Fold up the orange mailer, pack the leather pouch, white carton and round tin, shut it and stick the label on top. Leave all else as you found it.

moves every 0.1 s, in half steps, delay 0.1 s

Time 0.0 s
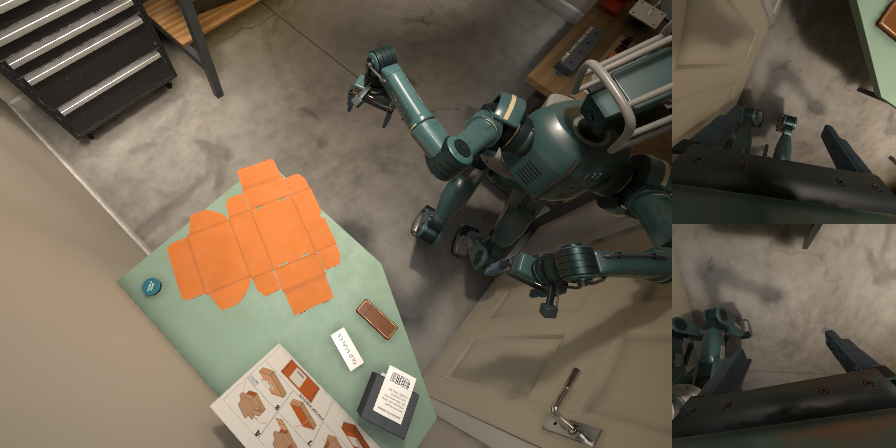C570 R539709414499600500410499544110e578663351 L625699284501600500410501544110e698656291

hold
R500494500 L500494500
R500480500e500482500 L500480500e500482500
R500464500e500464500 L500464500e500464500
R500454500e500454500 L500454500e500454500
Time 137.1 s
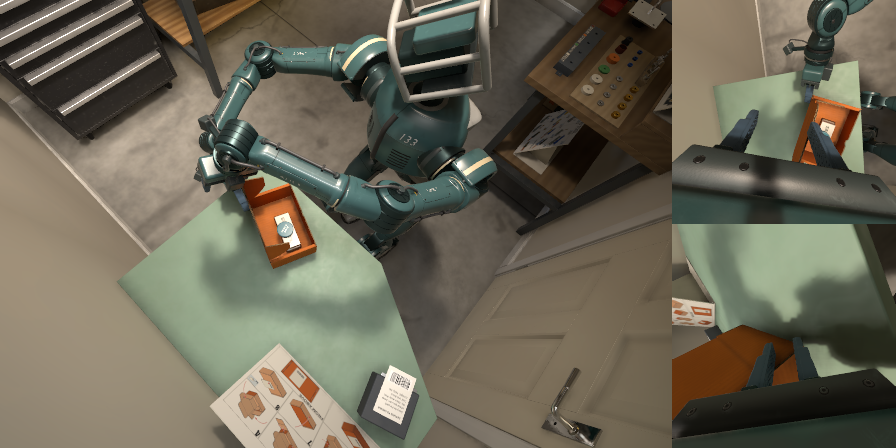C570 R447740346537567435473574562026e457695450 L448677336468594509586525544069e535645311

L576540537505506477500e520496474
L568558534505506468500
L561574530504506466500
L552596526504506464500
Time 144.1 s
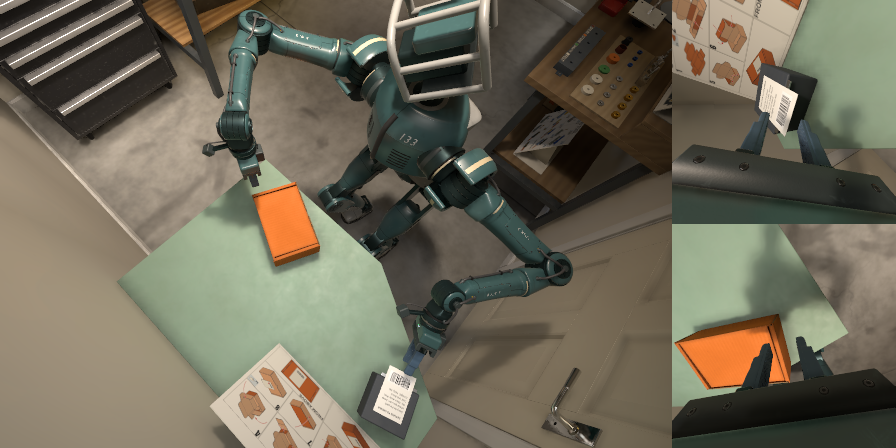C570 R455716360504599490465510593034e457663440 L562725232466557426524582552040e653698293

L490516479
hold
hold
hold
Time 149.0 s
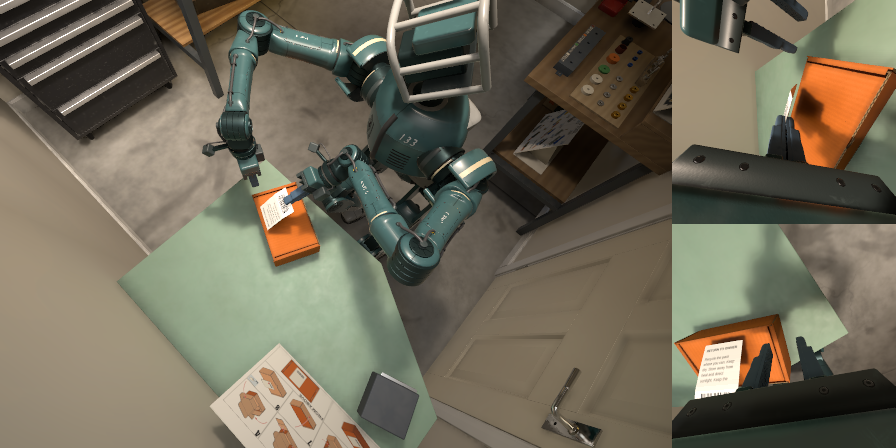C570 R455716360504599490465511593034e457664440 L481707339424558471554582520000e548654287

hold
hold
hold
L500500498
hold
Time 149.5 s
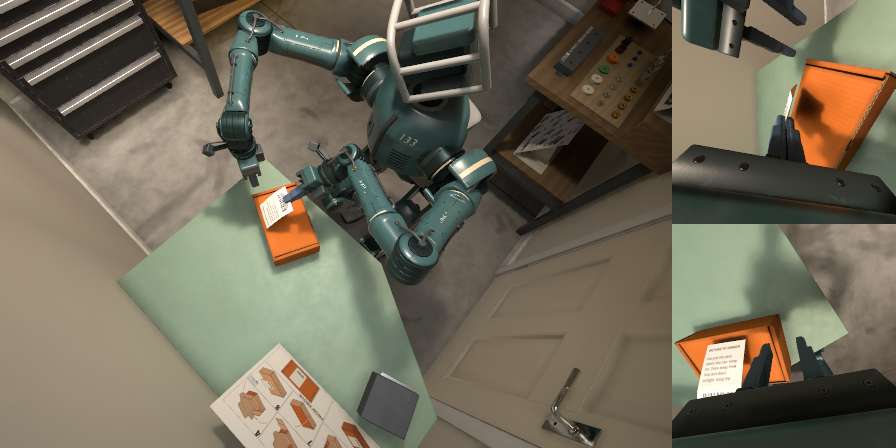C570 R455716360504599490465510593034e457664440 L481707339423558471554582520000e548654287

L500500498
hold
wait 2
L506522499
L513544499
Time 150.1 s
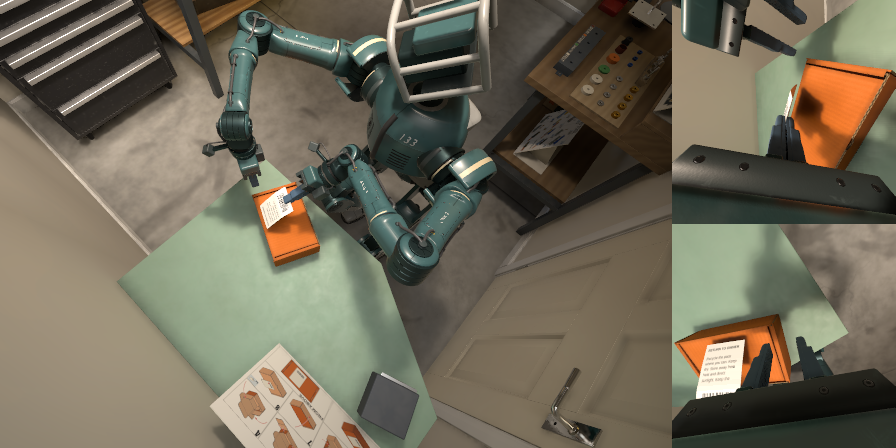C570 R455716360504599490465510593034e457664440 L481707339423558471554582520000e548654287

L520556502500498500500
R504502493 L523552507
R517508461505500503500 L522548511
R531518425509500504500 L517542506e484520507
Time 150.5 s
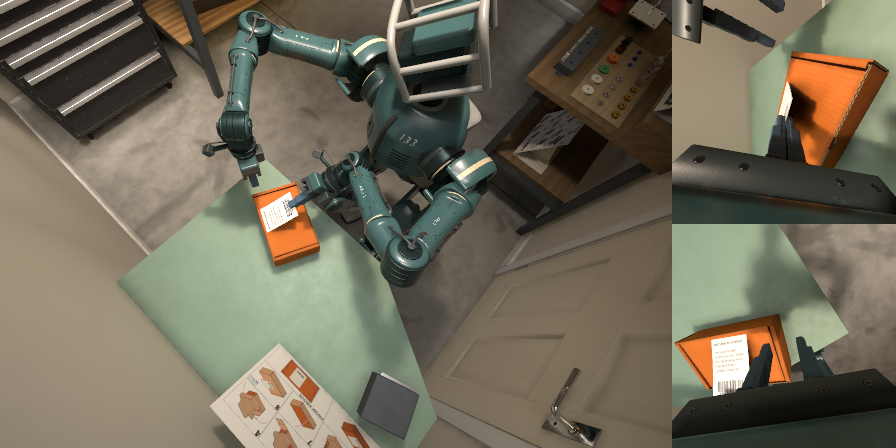C570 R456716359504599490465510593034e457664440 L484717339424557471554582520000e545660287

R540524404513500505500 L514538503e486516507
R539526408511500505500 L510530502
R534536423507500504500 L503518503
R525546444504500501500
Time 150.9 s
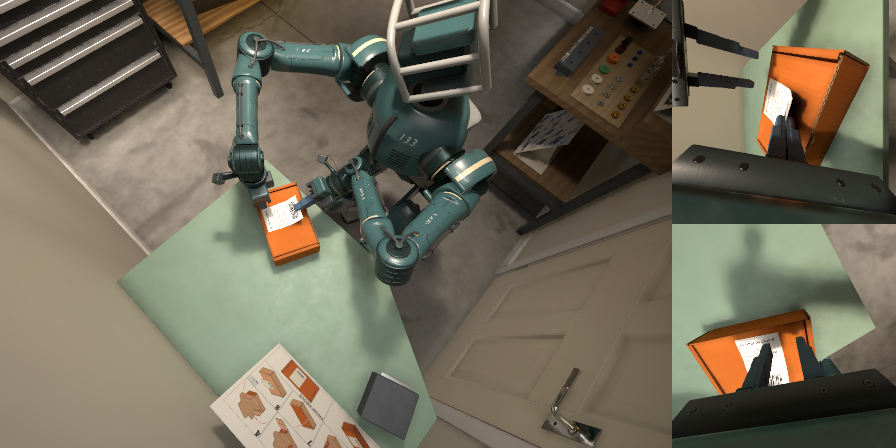C570 R463720342501600498465502594034e460663418 L487725340423557470553582520000e542664289

R513544468
R505534485
R501518496
hold
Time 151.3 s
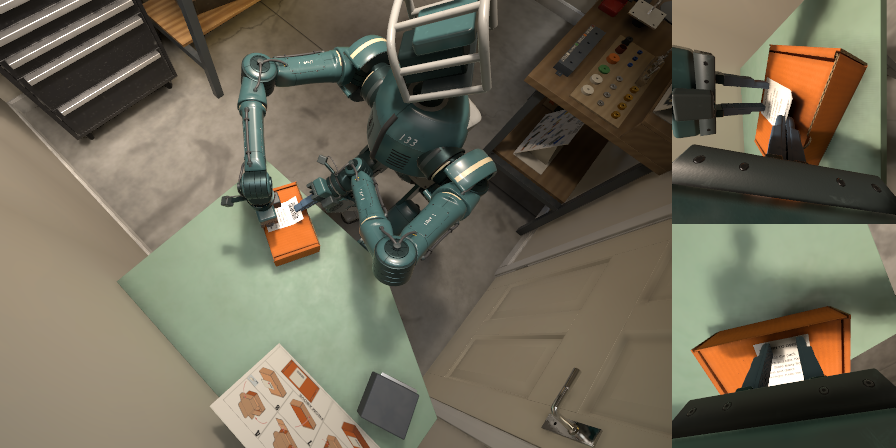C570 R466728334500600501465500594034e462668409 L487726340424557470554582520000e542664289

hold
L500500500502502500514
hold
L500500500
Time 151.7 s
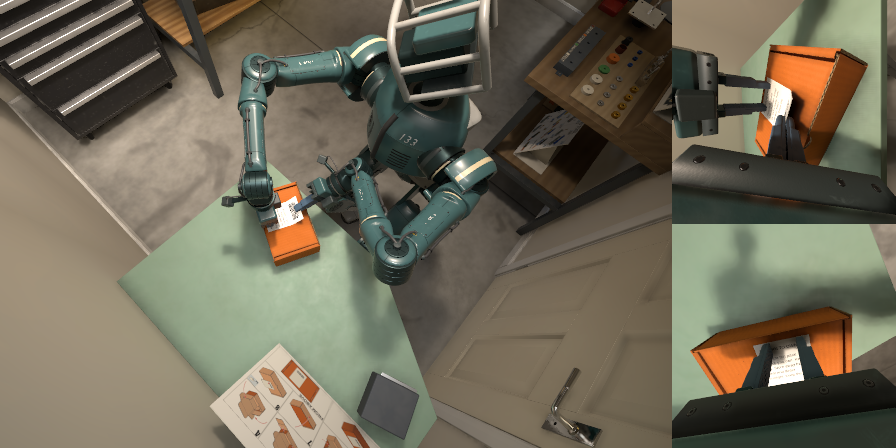C570 R466728334500600500465500594034e462668409 L487726340423557471553582520003e542664289

hold
L502500500
L519500506
L538498513
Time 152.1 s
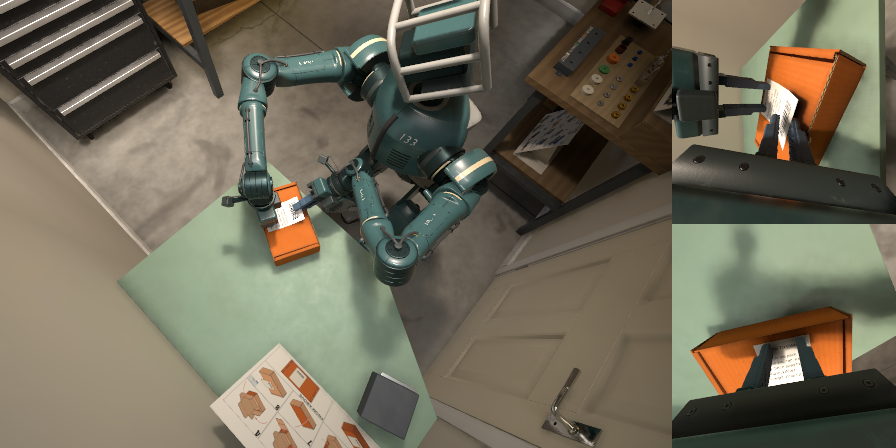C570 R466728334500600500465500594034e462668409 L488725341423557471553582520014e542664288

L551502520
L551510522
L536532514
L515552505e478532518
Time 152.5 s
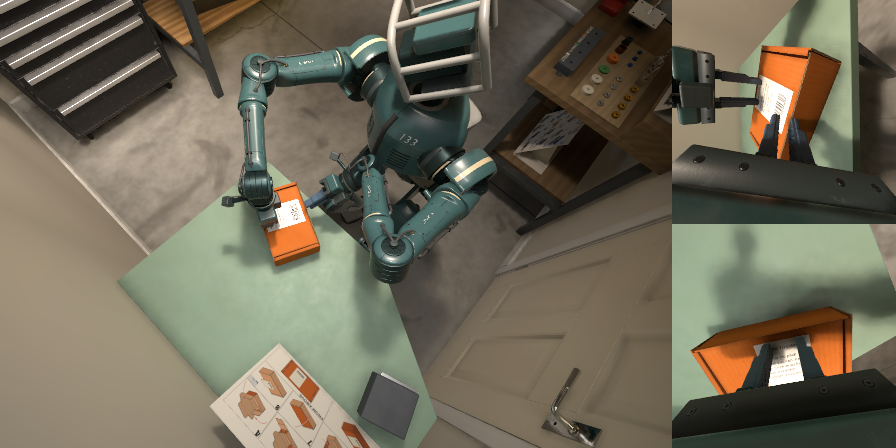C570 R466728334500600500465500594034e462668409 L497726344423557471553582520014e540666290

L498556500e482532514
R504508501 L489548495e490528508
R521508507 L491528494e497518503
R542510515 L497510497e500506502
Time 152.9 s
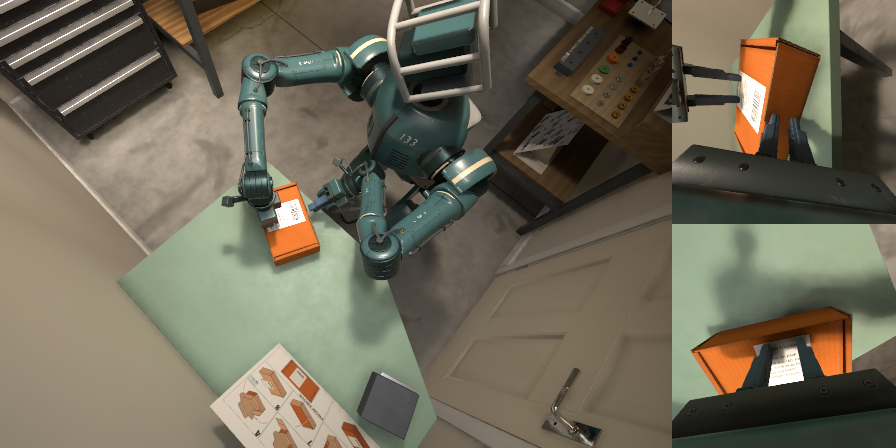C570 R466728334500600500465500594034e462668409 L498736345423557471553582520014e536672293

R556510523
R560510524e497492512
R560510524e498492510
R560510524e499494506
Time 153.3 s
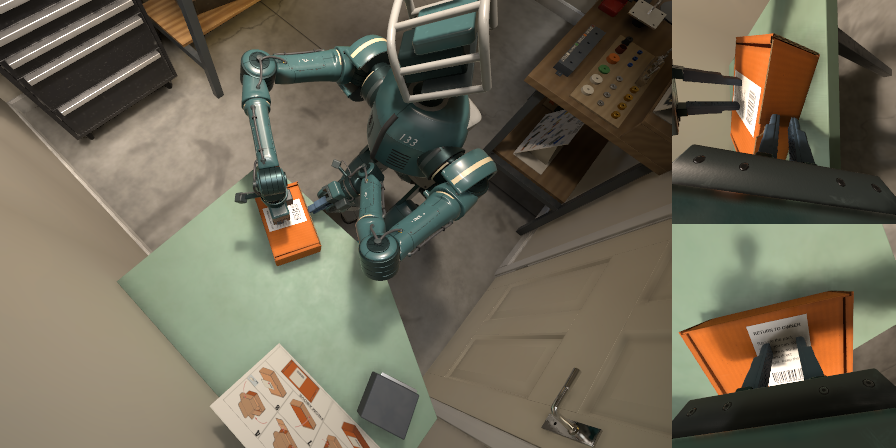C570 R475729337498600499465500594034e461666411 L498737345423557471553582521014e536673293

R558510523
R556510523
R539510517
R521508509
